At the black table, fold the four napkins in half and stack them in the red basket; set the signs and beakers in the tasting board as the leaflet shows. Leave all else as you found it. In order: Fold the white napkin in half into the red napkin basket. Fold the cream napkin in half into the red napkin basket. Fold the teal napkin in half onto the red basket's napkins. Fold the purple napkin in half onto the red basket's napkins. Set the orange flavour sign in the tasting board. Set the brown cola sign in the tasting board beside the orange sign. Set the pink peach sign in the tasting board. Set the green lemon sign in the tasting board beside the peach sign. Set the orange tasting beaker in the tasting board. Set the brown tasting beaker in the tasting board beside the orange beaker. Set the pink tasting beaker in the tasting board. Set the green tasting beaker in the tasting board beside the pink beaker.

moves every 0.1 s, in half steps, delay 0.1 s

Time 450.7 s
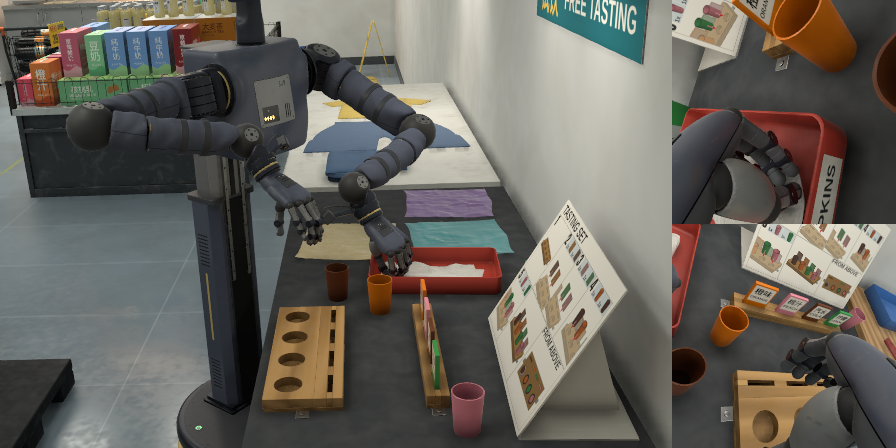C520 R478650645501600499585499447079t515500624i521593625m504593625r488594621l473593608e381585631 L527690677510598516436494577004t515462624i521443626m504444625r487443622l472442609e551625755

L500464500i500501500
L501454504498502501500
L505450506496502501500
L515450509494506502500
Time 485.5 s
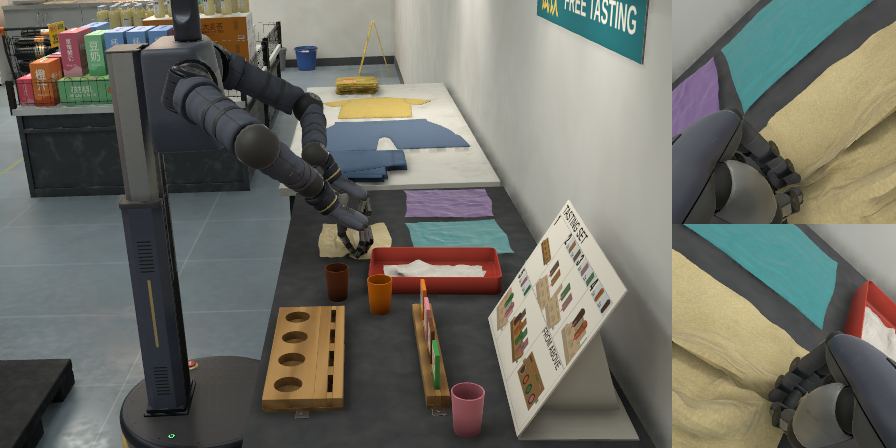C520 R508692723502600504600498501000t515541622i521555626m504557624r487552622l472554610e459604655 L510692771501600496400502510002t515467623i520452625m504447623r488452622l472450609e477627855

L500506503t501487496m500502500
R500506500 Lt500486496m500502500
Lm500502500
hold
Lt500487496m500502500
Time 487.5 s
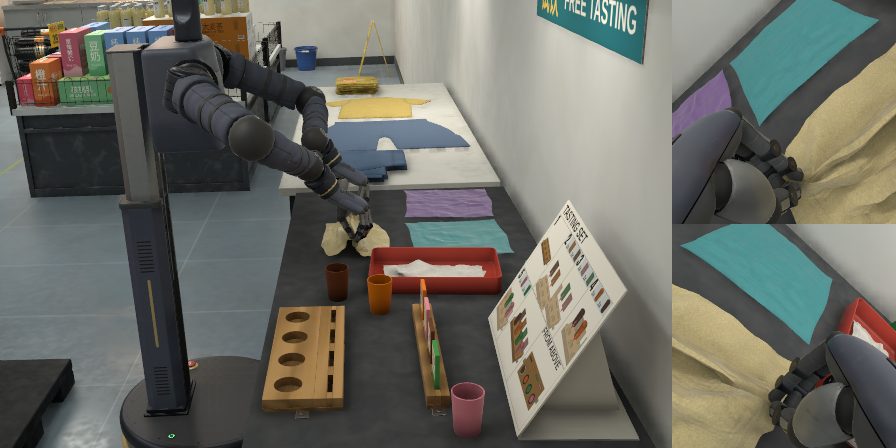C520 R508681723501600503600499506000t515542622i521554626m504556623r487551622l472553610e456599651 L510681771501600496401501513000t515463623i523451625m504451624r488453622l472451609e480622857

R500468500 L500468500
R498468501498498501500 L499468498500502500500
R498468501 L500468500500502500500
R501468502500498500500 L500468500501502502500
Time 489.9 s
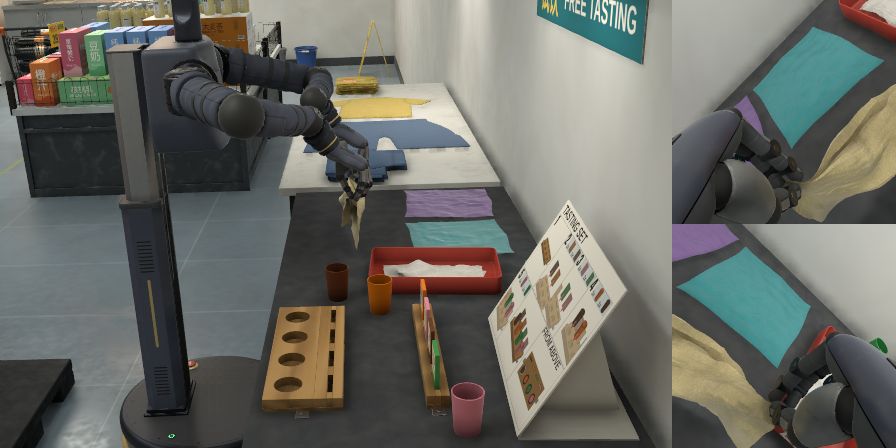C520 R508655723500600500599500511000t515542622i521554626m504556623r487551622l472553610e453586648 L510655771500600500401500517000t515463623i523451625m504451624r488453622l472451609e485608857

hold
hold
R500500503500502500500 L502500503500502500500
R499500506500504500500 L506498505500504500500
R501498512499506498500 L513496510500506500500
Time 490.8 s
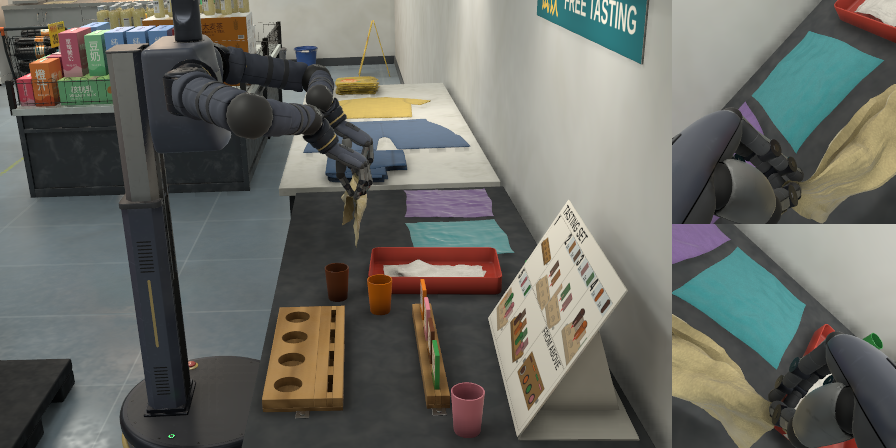C520 R508654727501600500600499503000t515542622i521554626m504556623r487551622l472553610e458587651 L514654774500600500403500525000t515463623i523451625m504451624r488453622l472451609e484607862

R503496536499522498500 L537494532499522498500
R502494539500522497500 L540496532499522496500e485482537
R505494539500522497500 L540496529499522496500
R504496538499522498500e552498554 L540496529499522498500
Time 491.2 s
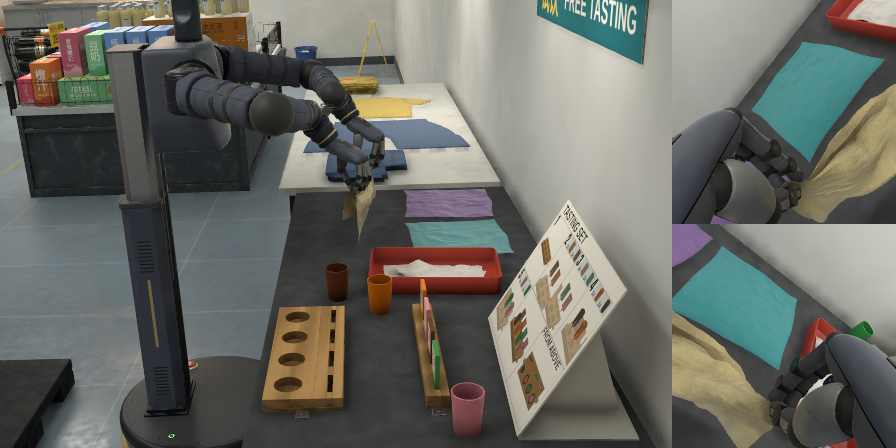C520 R509653734502600499599497488000t515543622i521554626m504556623r487551622l472553610e468588660 L522653781502600500408502540000t515463623i523451625m504451624r488453622l472451609e481604870

R503496540499522498500 L538494529499524498500
R505494542499520498500 L538494529499524498500
R505494542499520498500 L539496528499522498500
R503494540499522498500 L538494526499522498500
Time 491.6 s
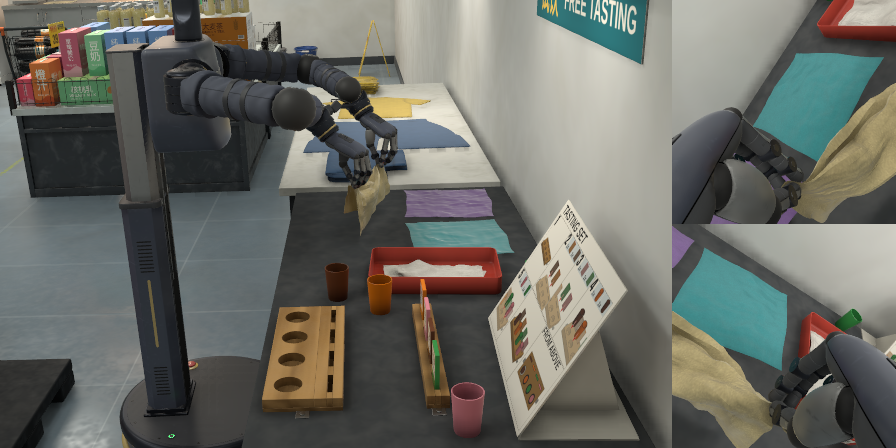C520 R510652743504600498596496472000t515543622i521554626m504556623r487551622l472553610e479589671 L530652787503600499416503555000t515463623i523451625m504451624r488453622l472451609e478601876

R505496542499522498500l500499500 L537494525499522498500
R506496544498522497500e535504564 L537494525498522497500
R507496545499522498500e532488571 L537494525498522497500
R507494545499522498500e529478574 L537494525498522497500
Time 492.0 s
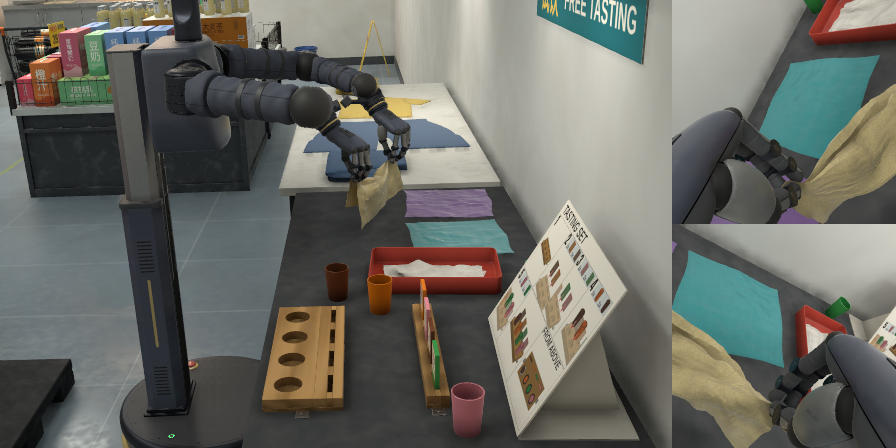C520 R512651752505600497590494457000t515543622i521554626m504556623r487551622l472553610e487590685 L539651792504600497427505568000t515463623i523451625m504451624r488453622l472451609e477599878

R507494545499520498500e525474572 L538494523498522497500
R507494545499520498500e521476573 L537496522499524498500e502500496
R507494545499522498500e516474573 L536494520500524497500
R506496544499520498500e511476567 L532496518500522497500
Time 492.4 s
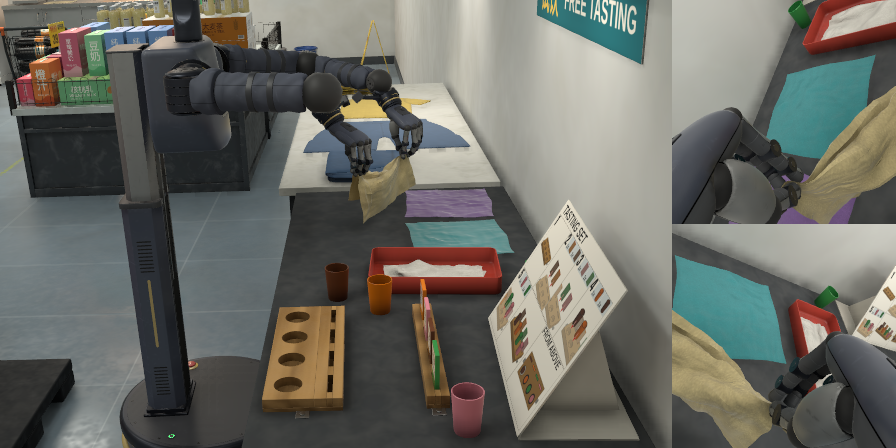C520 R514650762505600495582493443000t515543622i521554626m504556623r487551622l472552610e493585700 L547650797505600495439507579000t515463623i523451625m504451624r488453622l472451609e477599878

R506496541499518498500e508484562 L529496518499518498500
R506496534499514498500e505492552 L522498516500516500500
R505496526499512498500e503490536 L519494511499512498500
R502500516500508500500e500490530 L511500507500508500500
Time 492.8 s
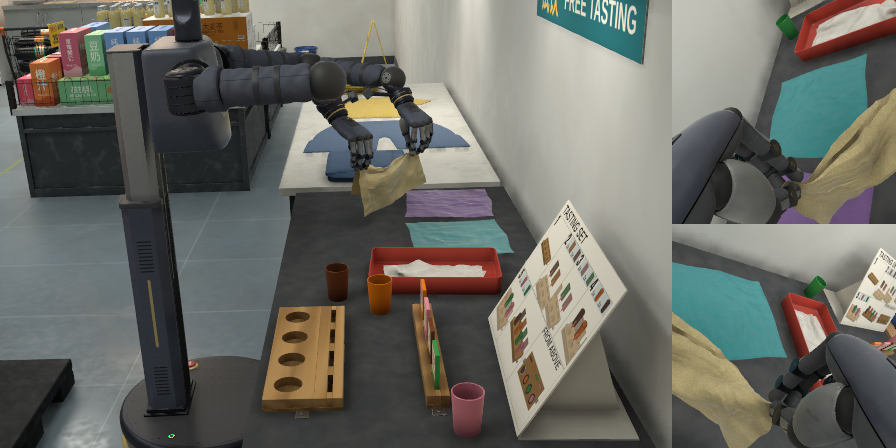C520 R515649770506600493574491433000t515543622i521554626m504556623r487551622l472552610e495582714 L554649801505600493451508587000t515463623i523451625m504451624r488453622l472451609e479600874

R502498509500504500500e499486516 L507500502500506500500
R501496504e499486508
Re500496503
L500498500
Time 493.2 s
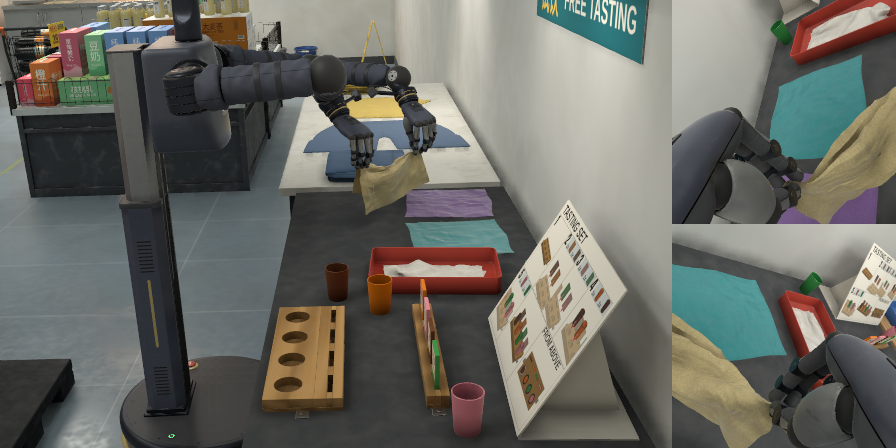C520 R516649773506600492571491430000t515543622i521554626m504556623r487551622l472552610e495579718 L555649801504600493455508589000t515463623i523451625m504451624r488453622l472451609e480601873

hold
hold
hold
R500500500 B502500495
B507500486
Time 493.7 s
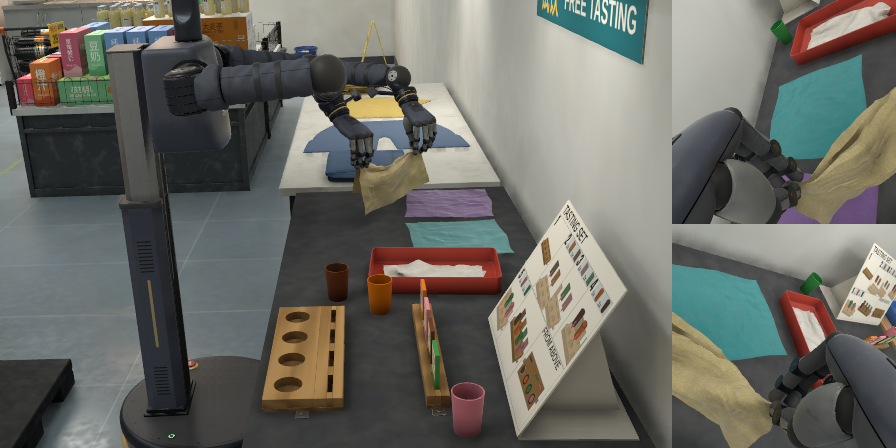C520 R516649773506600492571491430000t515543622i521554626m504556623r487551622l472552610e495579718 L555649801505600493455508589000t515463623i523451625m504451624r488453622l472451609e480601873

B513500473
R505502496500502500500 B519499460
L505504494 B524499449
R504502495 B528499441
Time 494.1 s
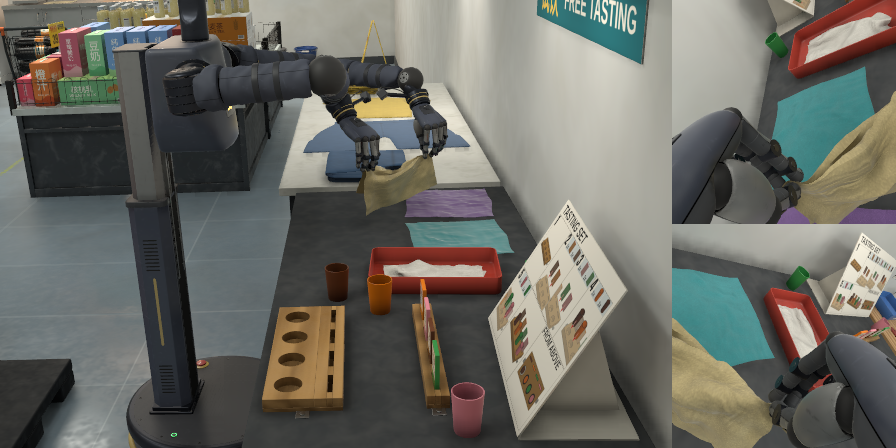C520 R521649761505600491563490423000t515543622i521554626m504556623r487551622l472552610e495579711 L563649786504600492463509593000t515463623i523451625m504451624r488453622l472451609e492601866

B532498434
R498500497 B535498427
B536497424
L500500497 B537497423
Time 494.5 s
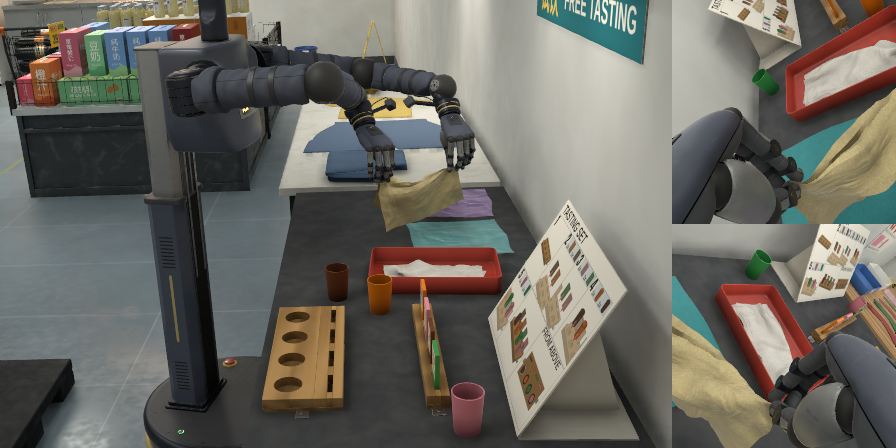C520 R529649735503600491547490412000t515543622i521554626m504556623r487551622l472552610e494579691 L576649751502600492483509598000t515463623i523451625m504451624r488453622l472451609e521601844

B537497423
B536497426
B534498430
R498498501 B531498437
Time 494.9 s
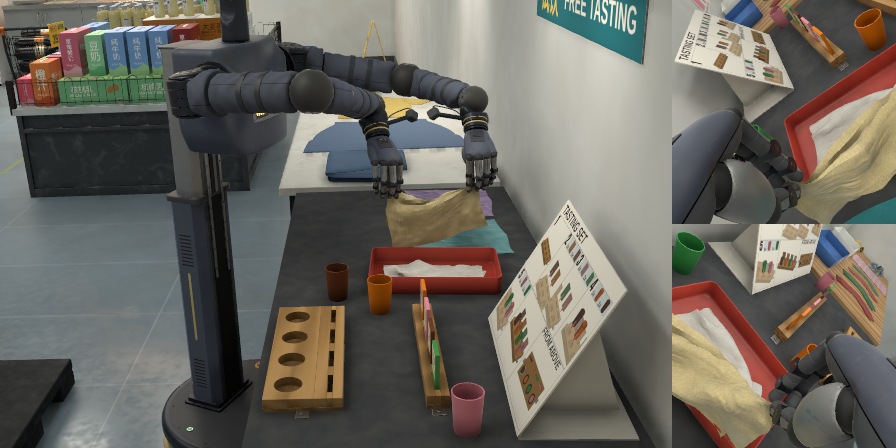C520 R532649703501600491525491404000t515543622i521554626m504556623r487551622l472552610e487579669 L581649708500600492506508599000t515463623i523451625m504451624r488453622l472451609e549601812

B527498444
B522499453
B517499465
R499498506 L499498506499500498500 B511499476
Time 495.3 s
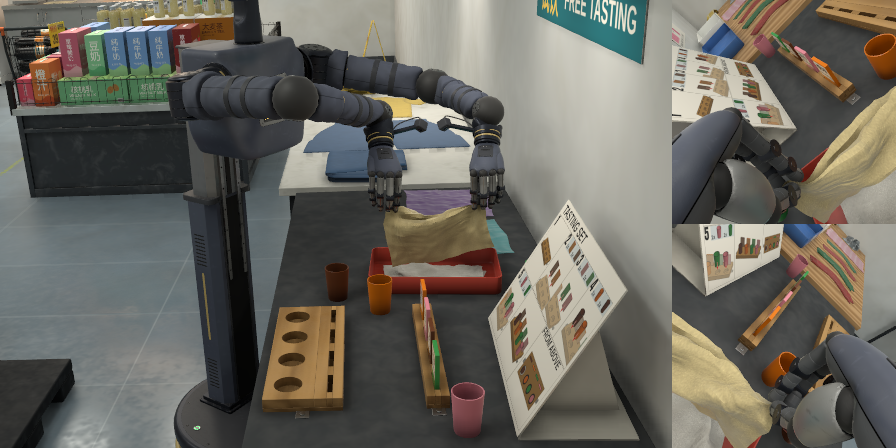C520 R530649681499600491510491401000t515543622i521554626m504556623r487551622l472552610e480579654 L579649678499600492521508597000t515463623i523451625m504451624r488453622l472451609e564601784

B506499488
R499498506 L501498507
hold
hold
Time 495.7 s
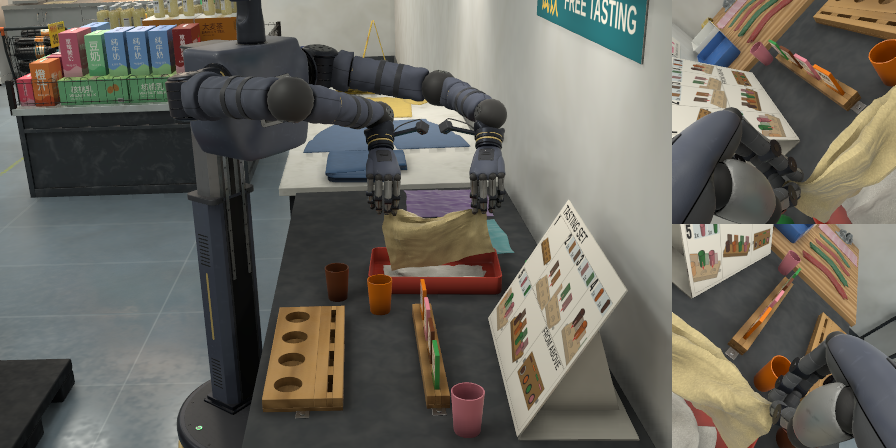C520 R529649678499600491507491401000t515543622i521554626m504556623r487551622l472552610e478579650 L578649673499600492524508597000t515463623i523451625m504451624r488453622l472451609e568601777

hold
hold
hold
hold
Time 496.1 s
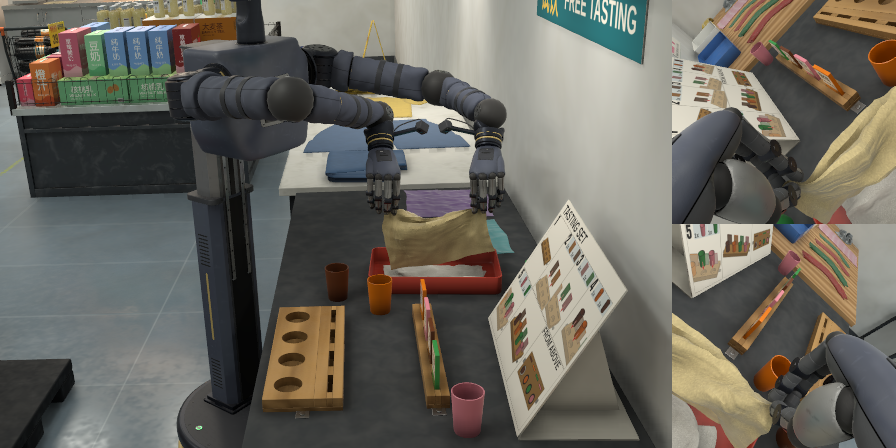C520 R529649678499600490507491401000t515543622i521554626m504556623r487551622l472552610e478579650 L578649673499600491524508597000t515463623i523451625m504451624r488453622l472451609e568601777

hold
hold
hold
hold
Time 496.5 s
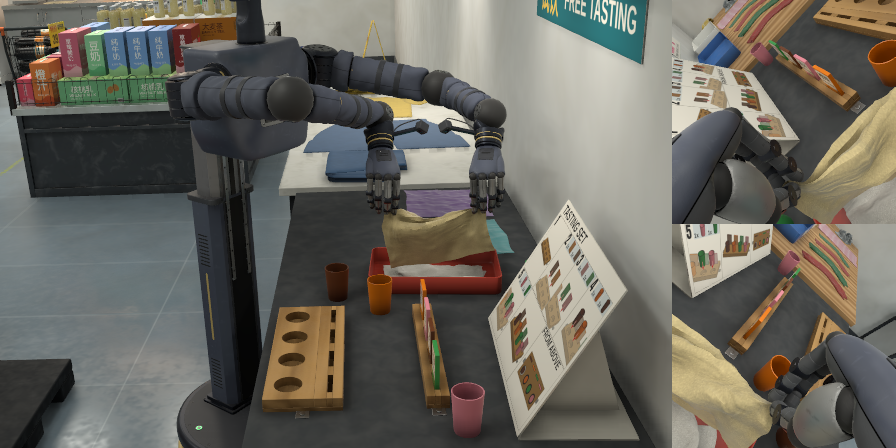C520 R529649678499600490507490401000t515543622i521554626m504556623r487551622l472552610e478579650 L578649673499600491524509597000t515463623i523451625m504451624r488453622l472451609e568601777

hold
hold
hold
hold
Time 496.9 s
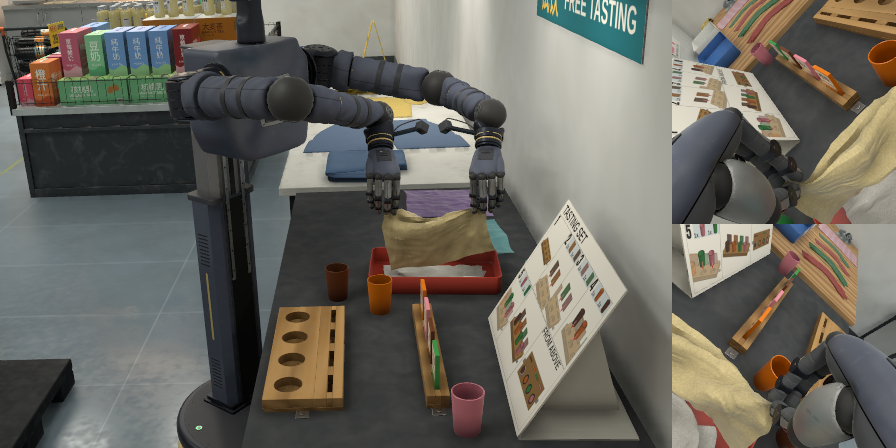C520 R529649678499600490507490401000t515543622i521554626m504556623r487551622l472552610e478579650 L578649673499600491525509597000t515463623i523451625m504451624r488453622l472451609e568601777

hold
hold
hold
hold
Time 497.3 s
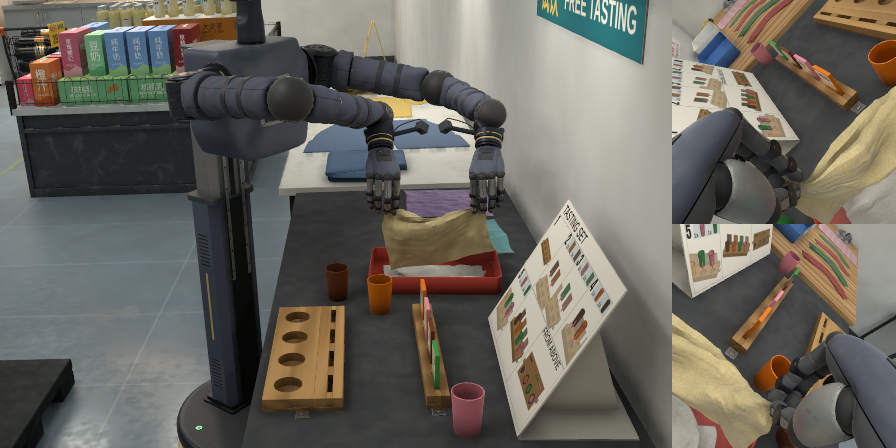C520 R529649678499600490507491401000t515543622i521554626m504556623r487551622l472552610e478579650 L578649673499600491525509597000t515463623i523451625m504451624r488453622l472451609e568601777

hold
hold
hold
hold
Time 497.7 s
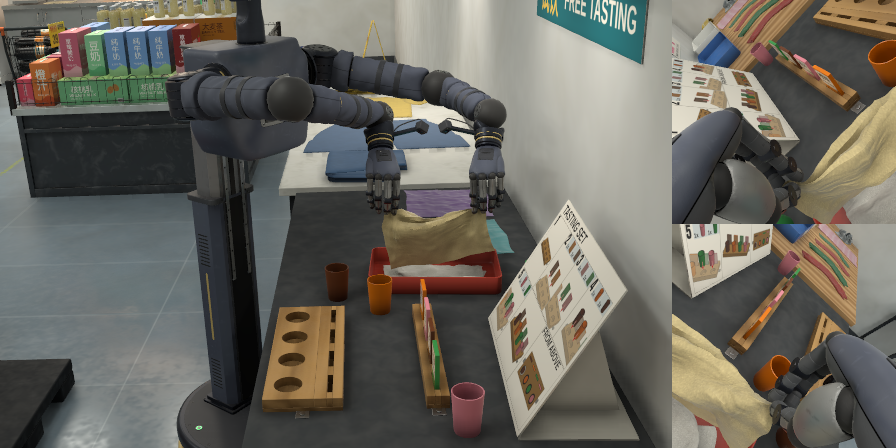C520 R529649678499600490507491401000t515543622i521554626m504556623r487551622l472552610e478579650 L578649673499600491525509597000t515463623i523451625m504451624r488453622l472451609e568601777

hold
R500500503 L500500503
R499500506 L499500506
R499500511 L499500511
